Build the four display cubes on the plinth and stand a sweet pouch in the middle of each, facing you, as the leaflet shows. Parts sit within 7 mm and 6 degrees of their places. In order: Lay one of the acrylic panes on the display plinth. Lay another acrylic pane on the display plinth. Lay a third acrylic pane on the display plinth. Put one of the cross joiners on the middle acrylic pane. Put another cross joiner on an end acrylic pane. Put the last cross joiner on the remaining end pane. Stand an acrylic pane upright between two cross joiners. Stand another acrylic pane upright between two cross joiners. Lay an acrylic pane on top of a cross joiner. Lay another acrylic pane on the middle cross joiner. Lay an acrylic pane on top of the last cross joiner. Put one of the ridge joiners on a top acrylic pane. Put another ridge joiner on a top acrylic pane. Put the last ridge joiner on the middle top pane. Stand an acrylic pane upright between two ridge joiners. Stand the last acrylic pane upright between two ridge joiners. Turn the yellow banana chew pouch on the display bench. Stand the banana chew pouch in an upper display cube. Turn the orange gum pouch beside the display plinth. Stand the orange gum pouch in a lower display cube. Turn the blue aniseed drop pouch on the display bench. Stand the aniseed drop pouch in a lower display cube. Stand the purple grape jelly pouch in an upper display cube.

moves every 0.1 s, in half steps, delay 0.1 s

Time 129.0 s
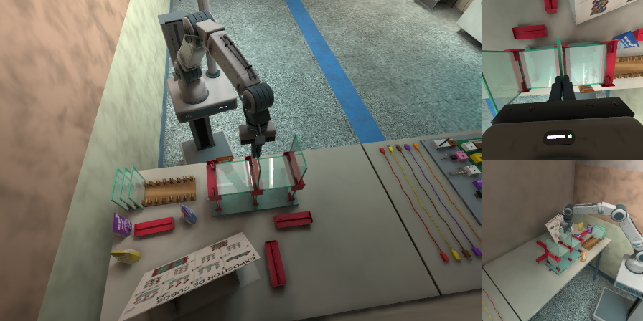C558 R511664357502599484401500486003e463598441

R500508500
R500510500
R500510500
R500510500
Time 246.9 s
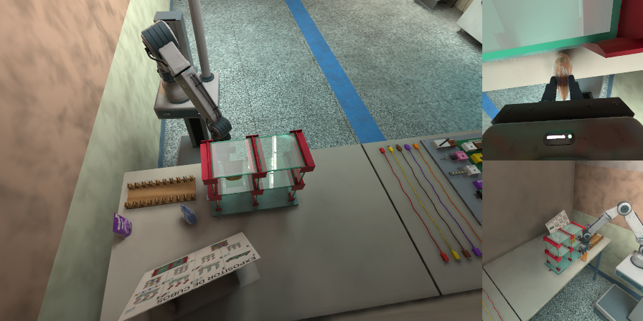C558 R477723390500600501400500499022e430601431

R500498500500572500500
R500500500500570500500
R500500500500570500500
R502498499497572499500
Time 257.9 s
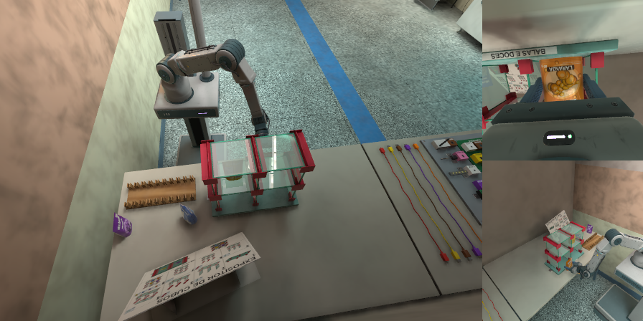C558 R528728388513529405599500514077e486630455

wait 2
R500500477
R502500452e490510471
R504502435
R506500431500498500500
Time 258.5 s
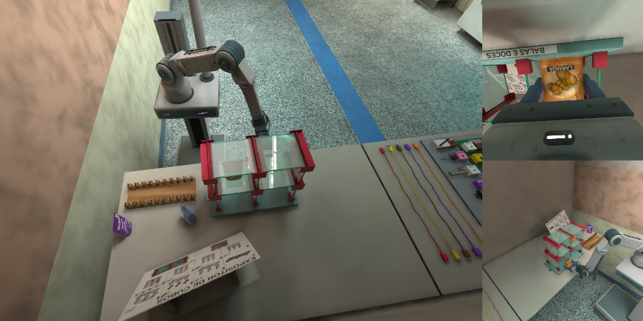C558 R528728381513529405599500514077e485632451

R509500432
R509500432
R510500434
R509502439
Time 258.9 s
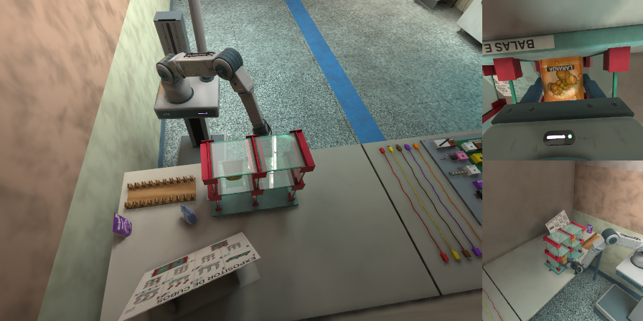C558 R530728367514529405599500514077e483636445

R505508458
R500514477
R500512493
hold
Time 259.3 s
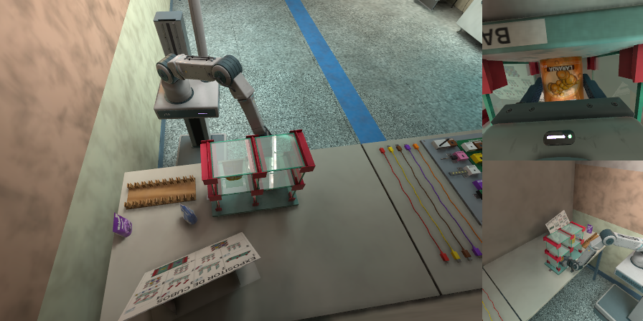C558 R531730359514529405599500514077e483640442

hold
R500500500500500500500
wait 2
R500500500
R500500500500500500521
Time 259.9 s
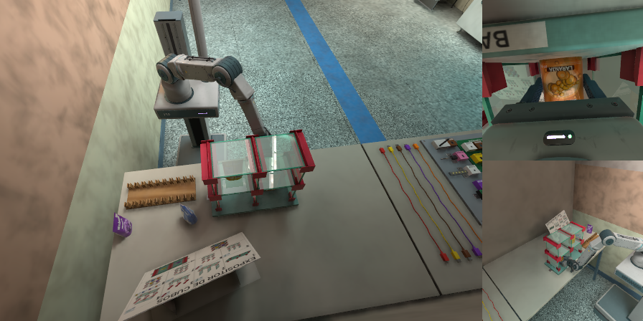C558 R531730359514529405599500514077e483640442

hold
hold
hold
R499500503
R497500523
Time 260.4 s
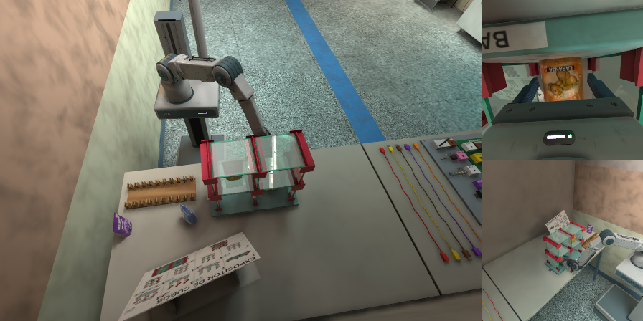C558 R531730359514529405599500514098e483640442

R493500548
R489498580
R486498603
R486496608
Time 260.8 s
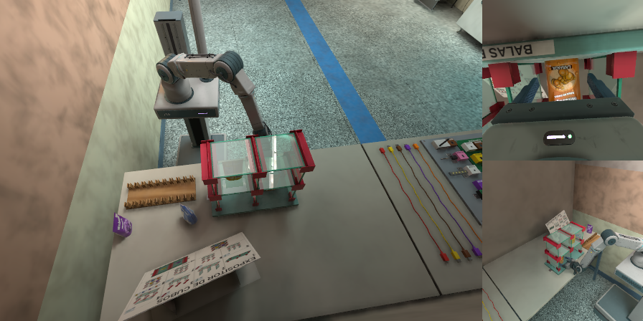C558 R529730371514529405599500515098e484637446

R485496597503502501460
R481482574508508502460
R472466551514514504460
R451446531525524499488
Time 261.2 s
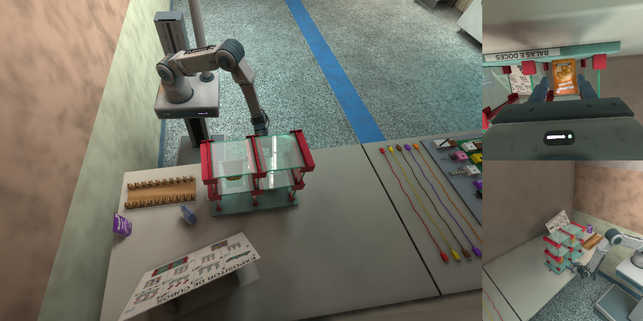C558 R526728389511532406599500511058e486630454

R421434516535534496500
R395434510540540488500
R378446509542544480500
R369460509539550472500
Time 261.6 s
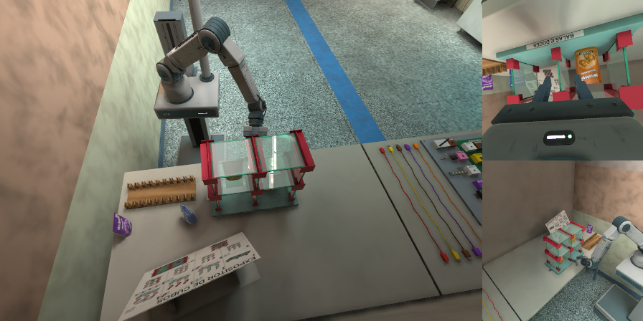C558 R509715393492554416599495487046e472611455

R364468510537554469500
R362474509535556468500
R362476506532558467500
R366474500526560466500
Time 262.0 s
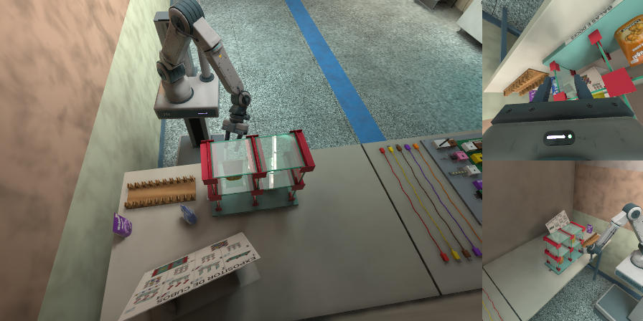C558 R481709395479576439585483449046e450594455

R369472493525562467500
R373468481520562467500
R378466465517562469500
R392466442513564471500
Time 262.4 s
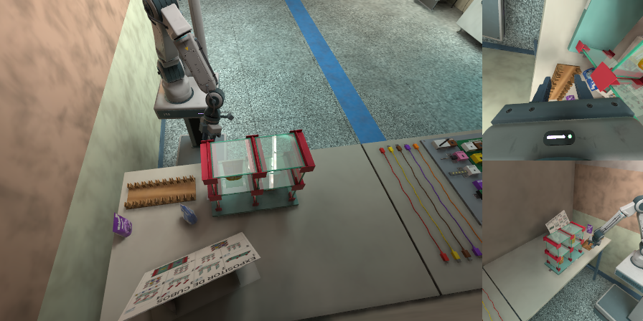C558 R455703393477590462550477416046e430585458

R408468422512564472500
R430472400509564472500
R450474386505562474500
R472478377505562476500
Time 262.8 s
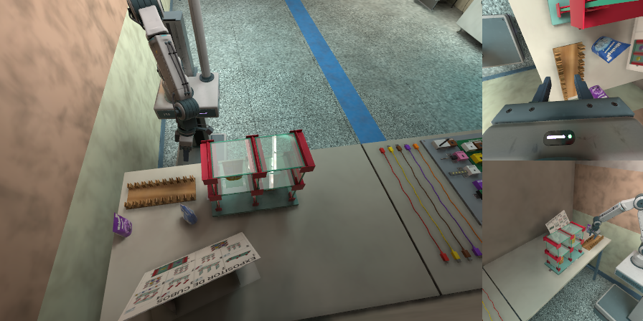C558 R437696375483596479502479402046e419585453

R490482372503560477500
R503492371504560479500
R510502371505558481500
R516522380506552483500
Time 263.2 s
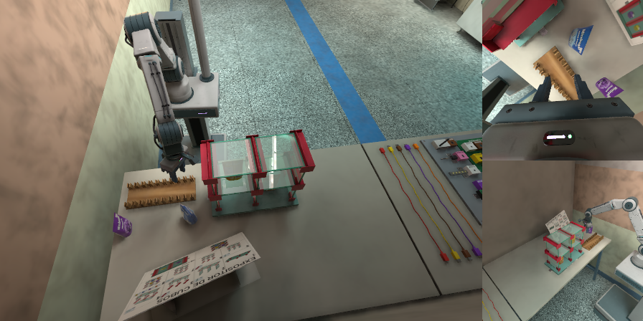C558 R436693349491599489458486411046e417596434

R518540392507544484500
R514546418509532488500
R511542440509520492500
R506542466505512497500
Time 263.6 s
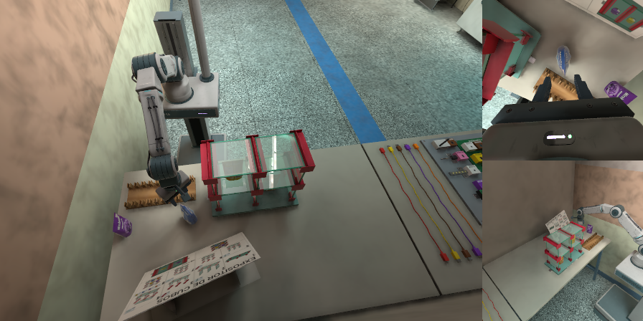C558 R439702328499600499432498427046e420622411

R504546486503506498500
R502534496
hold
R500502500
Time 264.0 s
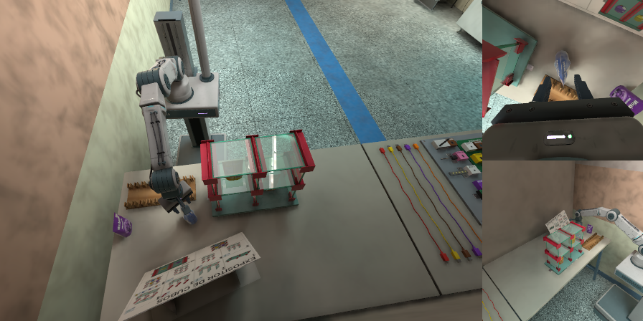C558 R440709326500600501430500429046e420627408

hold
hold
hold
R499520503
R499542505500498500500
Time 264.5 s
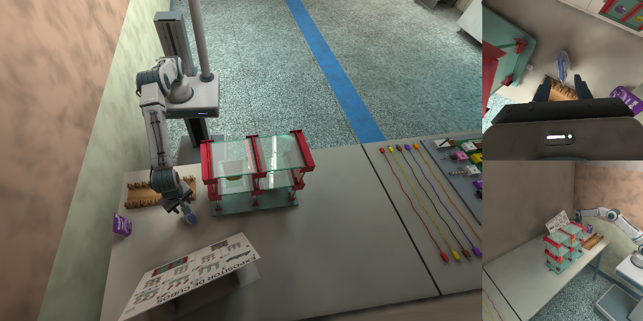C558 R440709326500600500430500428046e420627408

R498556504
R498554501500498500500
R500550500
R500540500
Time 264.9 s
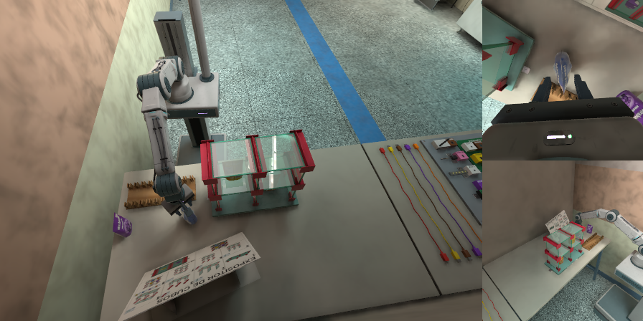C558 R439719326500600501431500428046e420630407

R500522500
hold
hold
R500500500500500500497
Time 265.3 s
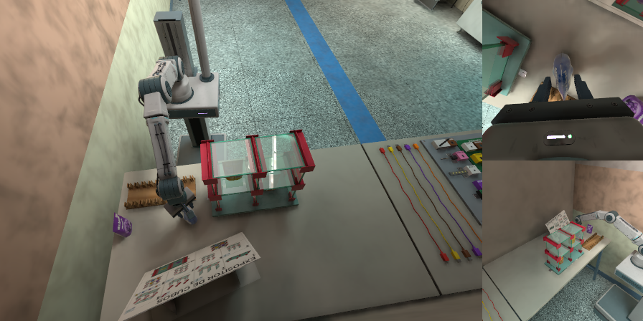C558 R439724326500600501431500428046e420633406

hold
R500500500500500500497
hold
R500498500500500500497
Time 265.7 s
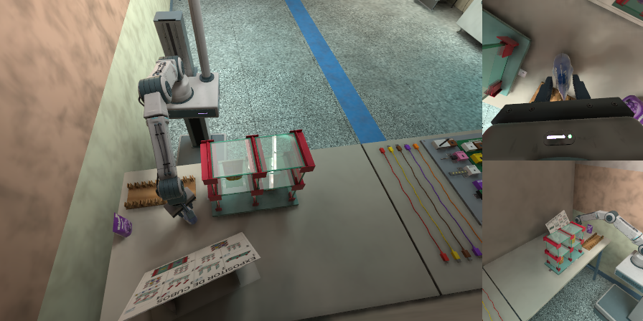C558 R439724326500600501431500428040e420633406

hold
R500500500500500500497
R500500500
R500500500500500500497
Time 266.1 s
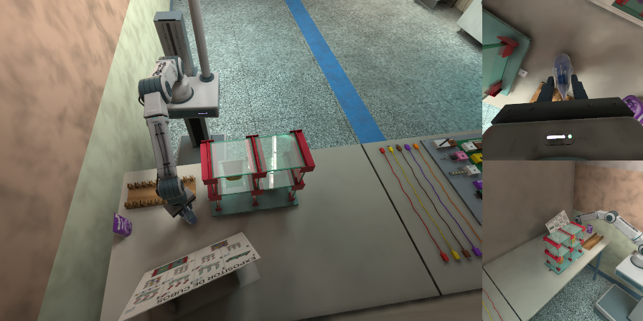C558 R439724326500600501431500428034e420633406

hold
R500500500500500500497
hold
R500500500500500500497
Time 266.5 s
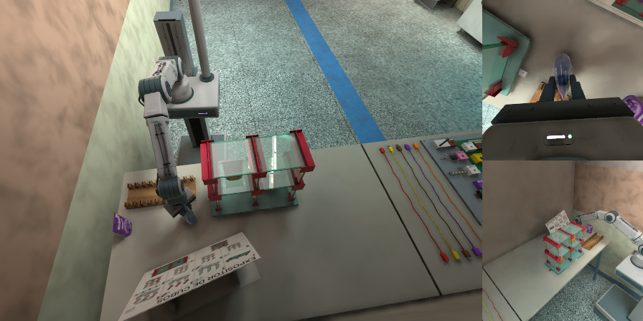C558 R439724326500600501431500428028e420633406

hold
R500500500500500500497
hold
R500500500500500500497
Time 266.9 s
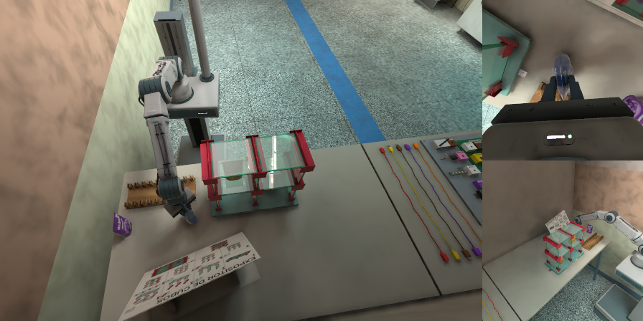C558 R440724326500600501431500428023e420633406

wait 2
R498492501500492500500
R498486501500482500500
R500488500500466500500
R500496500500450500500
